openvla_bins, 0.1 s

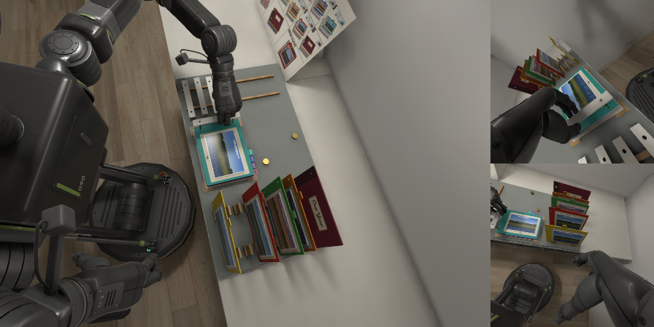R -222 168 439, -49 3 87, 85 25 46, 96, tips 15 -12 123, 23 106 124, 6 106 125, -10 40 66, -22 39 60. L -73 -147 790, -8 34 94, -22 -92 32, 16, tips 15 -32 124, 23 -63 125, 6 -62 126, -10 -42 57, -22 -41 51. Base. Camera 1592, 9 -32 -94

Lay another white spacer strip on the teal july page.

128 128 128 128 128 128 255 128 128 128 128 128 128 128 128 128 128 128 128 128 128 128 128 128 128 128 128 128 4 128 128 128 128 128 128 128 128 128 128 128 128 128 128 128 128 128 128
